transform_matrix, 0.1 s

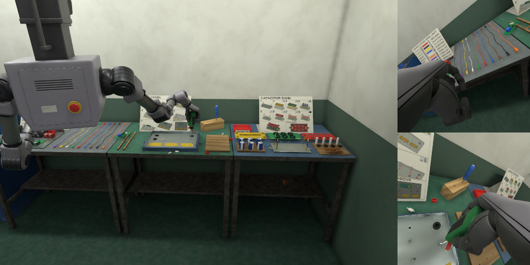R 600 -607 963, 3 4 -100, 54 -84 -2, 35, tips 16 20 124, 23 71 126, 5 71 125, -13 69 121, -32 65 109. L 459 309 1007, 0 0 -100, -100 0 0, 6, tips 16 -31 108, 22 -61 109, 5 -43 74, -11 -40 66, -27 -38 60. Base. Camera -1062 -329 1599, 90 -18 -40, -20 -98 -1
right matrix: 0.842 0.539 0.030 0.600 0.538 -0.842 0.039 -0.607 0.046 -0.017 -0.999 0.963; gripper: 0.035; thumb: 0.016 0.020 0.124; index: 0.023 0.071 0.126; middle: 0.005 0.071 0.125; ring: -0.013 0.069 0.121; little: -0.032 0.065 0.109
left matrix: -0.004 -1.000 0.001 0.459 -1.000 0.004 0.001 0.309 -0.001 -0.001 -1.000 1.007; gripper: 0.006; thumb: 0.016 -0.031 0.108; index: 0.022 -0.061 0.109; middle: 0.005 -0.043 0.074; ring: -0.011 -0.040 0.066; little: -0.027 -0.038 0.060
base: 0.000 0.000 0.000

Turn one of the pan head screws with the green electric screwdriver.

right matrix: 0.842 0.539 0.033 0.600 0.538 -0.842 0.035 -0.607 0.047 -0.011 -0.999 0.966; gripper: 0.021; thumb: 0.021 0.065 0.105; index: 0.021 0.045 0.117; middle: 0.005 0.056 0.121; ring: -0.013 0.063 0.120
left matrix: -0.004 -1.000 0.001 0.459 -1.000 0.004 0.001 0.308 -0.001 -0.001 -1.000 1.007; thumb: 0.016 -0.032 0.108; little: -0.027 -0.037 0.059
